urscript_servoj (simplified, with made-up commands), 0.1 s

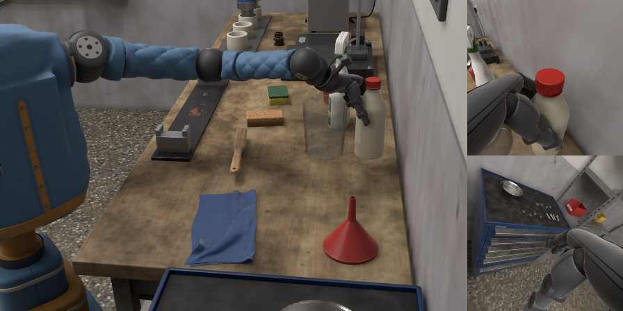R joints 102 29 -59 121 74 -115 82, 431 -99 310, 0 0 -100, 100 0 0, 96, tips 17 -13 122, 29 106 123, 6 107 125, -18 107 121. L joints 46 71 -23 72 23 -83 117, 500 787 162, 53 28 -80, 46 -89 -1, 63, tips 16 -3 125, 27 -82 125, 6 -82 125, -14 -43 56. Torso joints 375. Camera 1445 -249 781, -74 49 -47, 57 82 -5
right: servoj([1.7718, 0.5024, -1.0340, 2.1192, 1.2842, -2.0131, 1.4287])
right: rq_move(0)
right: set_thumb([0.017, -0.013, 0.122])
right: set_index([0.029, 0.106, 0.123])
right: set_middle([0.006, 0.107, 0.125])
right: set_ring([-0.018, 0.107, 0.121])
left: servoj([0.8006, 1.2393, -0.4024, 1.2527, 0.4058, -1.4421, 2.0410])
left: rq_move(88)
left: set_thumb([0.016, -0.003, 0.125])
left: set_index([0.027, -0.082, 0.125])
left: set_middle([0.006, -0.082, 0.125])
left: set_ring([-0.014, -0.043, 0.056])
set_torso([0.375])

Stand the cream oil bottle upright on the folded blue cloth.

right: servoj([1.7726, 0.5022, -1.0331, 2.1207, 1.2851, -2.0141, 1.4303])
left: servoj([0.7280, 1.2652, -0.3813, 1.4258, 0.4587, -1.4847, 2.0796])
left: rq_move(128)
left: set_thumb([0.018, -0.024, 0.126])
left: set_index([0.026, -0.070, 0.124])
left: set_middle([0.006, -0.072, 0.122])
left: set_ring([-0.013, -0.043, 0.056])
